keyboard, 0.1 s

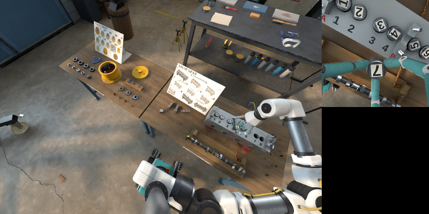R 497 774 235, 0 100 0, 83 0 -55, 28, tips 0 -18 198, 18 11 199, -18 10 199. Base. Camera 1012, -1 90 44, 100 1 0

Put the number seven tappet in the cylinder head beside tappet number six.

> d30 r2 s5 x15
